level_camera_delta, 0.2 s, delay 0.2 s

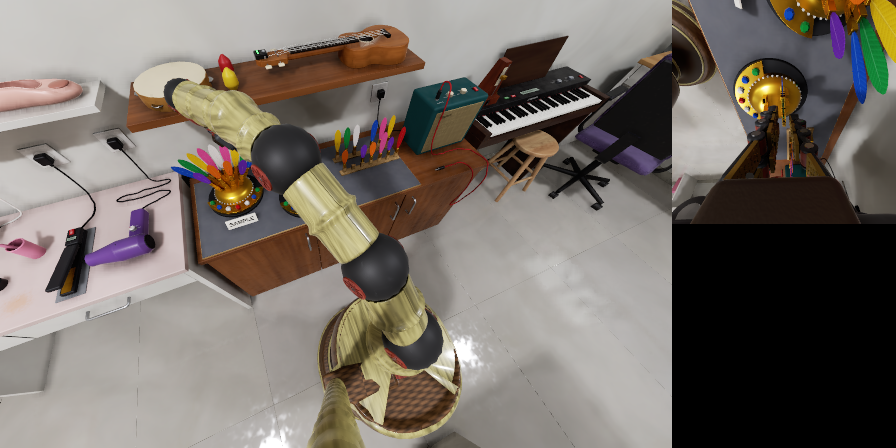R -262 566 608, 41 89 19, -39 -2 92, 15. Base. Camera 808, 0 86 51, 100 -1 0

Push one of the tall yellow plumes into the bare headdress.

R522478511506498508519 B500500500
